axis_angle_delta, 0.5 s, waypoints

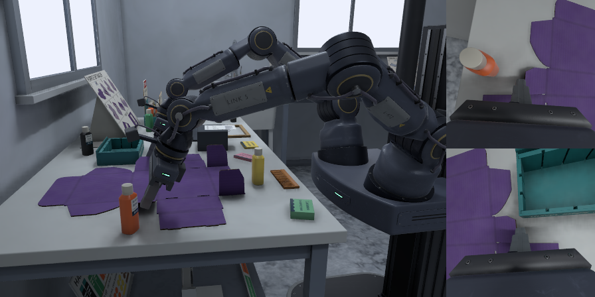R 697 -202 32, 42 15 -89, -1 -98 -17, 0. L 700 171 31, 42 -15 -89, 0 -99 17, 0. Base. Camera 663 909 353, -17 -95 -27, -98 18 0

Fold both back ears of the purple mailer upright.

right position: 0.0 6.8 3.3; rotation: 1.00 0.00 0.03 10.0
left position: -0.1 -6.8 3.3; rotation: -1.00 -0.02 -0.04 10.3
base: 0.0 0.0 0.0
